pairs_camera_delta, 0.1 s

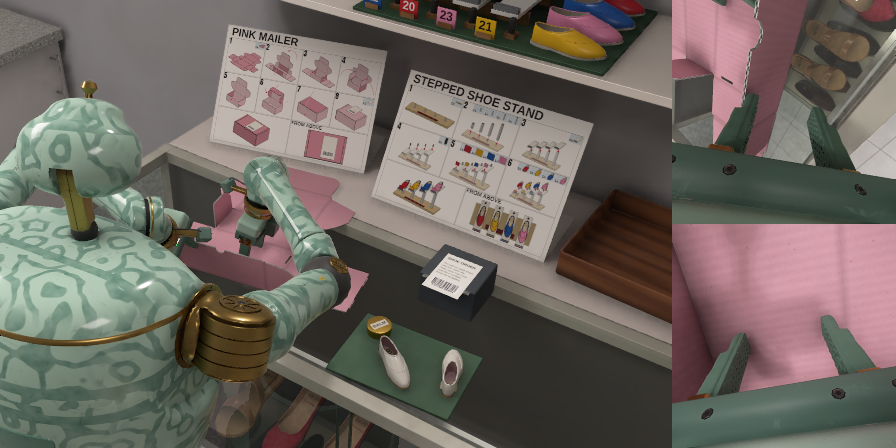R -181 60 1733, -21 74 64, 35 -56 76, 70. L -299 67 1634, 18 37 91, -31 90 -30, 49. Base. Camera 1105, 2 -80 -60

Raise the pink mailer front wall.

R: position x=-1 y=+6 z=+4 rotation rx=-0.1 ry=+0.2 rz=+0.3 grip=+1 | L: position x=+10 y=-31 z=+10 rotation rx=-2.3 ry=-0.6 rz=+0.8 grip=+1 | base forward=+0 left=+0 turn_left=+0.0
